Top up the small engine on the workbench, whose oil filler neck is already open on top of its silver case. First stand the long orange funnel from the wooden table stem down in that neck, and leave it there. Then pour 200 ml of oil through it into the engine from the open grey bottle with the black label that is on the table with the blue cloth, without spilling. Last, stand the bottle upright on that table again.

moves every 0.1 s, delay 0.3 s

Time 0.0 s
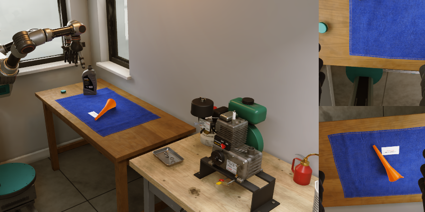C524 R371658779500600500439500579126t500425645i523574647m500574647r477574647e313611720 L333688889500600500561500421126t500576645i523426647m500426647r477426647e254644912

hold
B500497499
B500488498
B500476496
B500464493
B500455491
B501447490
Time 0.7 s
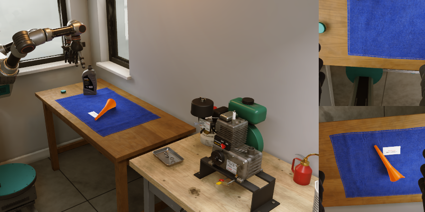C524 R372657777500600499439501579126t500425645i523574647m500574647r477574647e314611718 L334688887500600499561499421126t500576645i523426647m500426647r477426647e255644910

B502442489
B502438488
B502437488
B502439488
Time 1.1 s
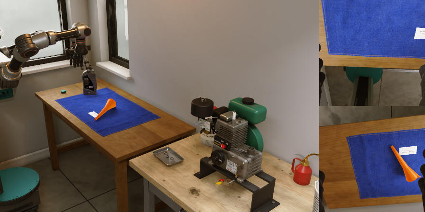C524 R385658754500600500441500581126t500425645i523574647m500574647r477574647e324611700 L350688866500600500559500419126t500576645i523426647m500426647r477426647e270644893

B503443488
B504448490
B504456492
B503465493
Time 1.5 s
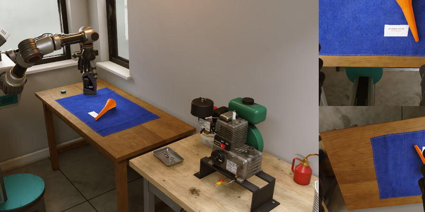C524 R401658725500600500444500583126t500425645i523574647m500574647r477574647e338611674 L371688838500600500556500417126t500576645i523426647m500426647r477426647e291644869

B502476495
B501488498
hold
hold
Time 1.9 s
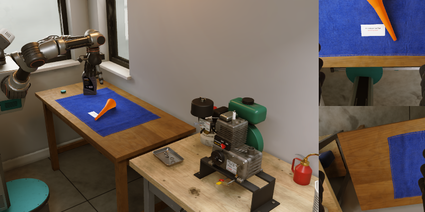C524 R412658707500600500446500584126t500425645i523574647m500574647r477574647e348611655 L385688820499600500554500416126t500576645i523426647m500426647r477426647e307644852

hold
hold
hold
hold
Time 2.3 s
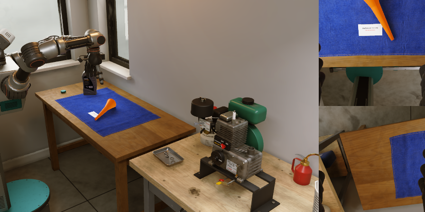C524 R412657707500600500446500584126t500425645i523574647m500574647r477574647e350611652 L385688820500600500554500416126t500576645i523426647m500426647r477426647e309644849

hold
hold
R500500500
R503500498502500499500
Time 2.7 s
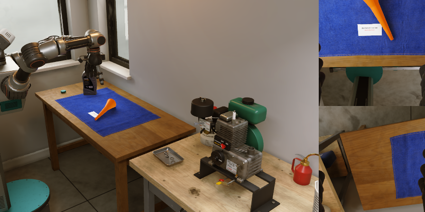C524 R412658706500600500447500585126t500425645i523574647m500574647r477574647e350611652 L385688819500600500553500415126t500576645i523426647m500426647r477426647e309644849

R507500496505499497500e497504492
R511500494509498495500e495507487
R515499492513498493500e494511481
R520498490516498491500e494516476
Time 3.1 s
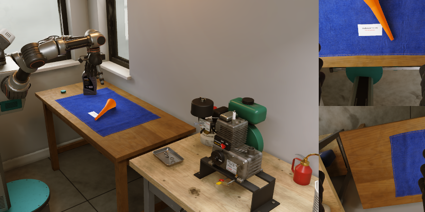C524 R413658705501600502446499584126t500425645i523574647m500574647r477574647e350611651 L385688819500600500554500416126t500576645i523426647m500426647r477426647e309644849

R525497488518497488500e493521473
R530497486520497485500e492526471
R535495485522498482500e493532469
R538494483523498479500e494538469
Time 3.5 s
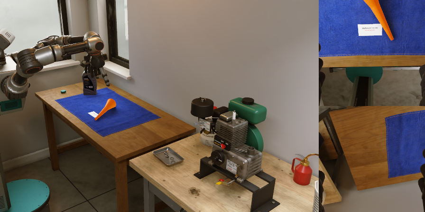C524 R421657702513596523443488581126t500425645i523574647m500574647r477574647e347616643 L385688819500600500553500416126t500576645i523426647m500426647r477426647e309644849

R542494482524500476500e496543471
R546494482524502475500e501549475
R549495482522504473500e505553480
R551497484521507472500e509556486
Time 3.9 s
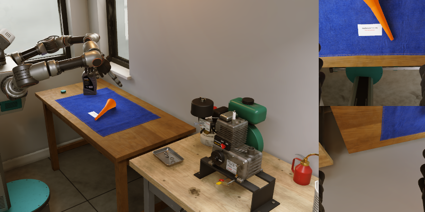C524 R438654696536576554435479573126t500425645i523574647m500574647r477574647e344630631 L385688819500600500553500416126t500576645i523426647m500426647r477426647e309644849

R552498489520510473500e514556494
R552500495517513474500e521556503
R552502502514516476500e526553512
R551501512512517479500e532548521
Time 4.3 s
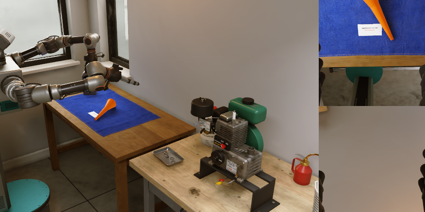C524 R460651688563534570432482571126t500425645i523574647m500574647r477574647e347652622 L385688819500600500553500416126t500576645i523426647m500426647r477426647e309644849

R547501523509518483500e535540530
R542498535505519486500e538530538
R535495545501519488500e540522545
R528491553499519492500e538514550
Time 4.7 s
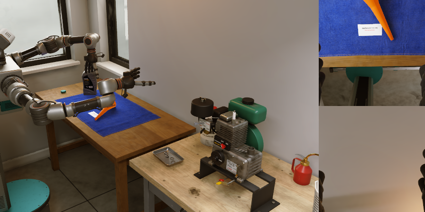C524 R483651690583496556444487582126t500425645i523574647m500574647r477574647e358676627 L385688819500600500553500416126t500576645i523426647m500426647r477426647e309644849

R524494552500519498500e535505552
R522509543504518506500e530498549
R518522535506518513500e524494545
R512529531505517517500e520493543
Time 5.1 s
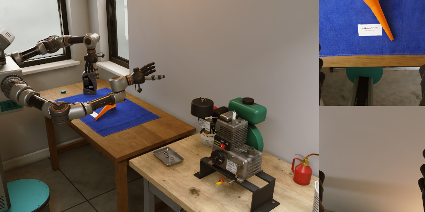C524 R499649710593482531467493594126t500425645i523574647m500574647r477574647e375686646 L385688819500600500554500416126t500576645i523426647m500426647r477426647e309644849

R505530532502515517500e517490541
R499527531499514517500e514489540
R494523528498513516500e512488538
R490520526496511515500e508487533
